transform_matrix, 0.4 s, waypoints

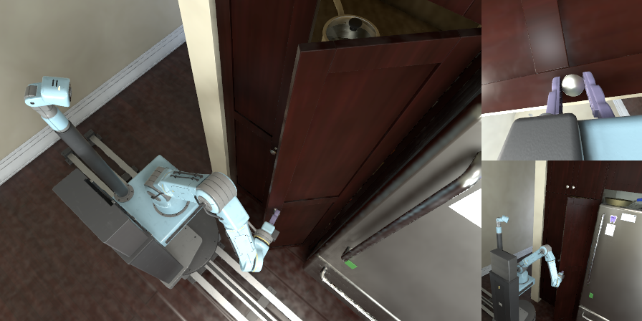R 252 -422 915, 99 17 0, -1 1 -100, 30. Base. Camera -107 -561 2069, 34 30 -89, 65 -76 -1
matrix: 0.169 -0.006 0.986 0.252 -0.986 0.007 0.169 -0.422 -0.008 -1.000 -0.005 0.915; gripper: 0.030
base: 0.000 0.000 0.000

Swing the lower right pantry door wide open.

matrix: 0.117 0.004 0.993 0.210 -0.993 0.006 0.117 -0.505 -0.005 -1.000 0.005 0.917; gripper: 0.000
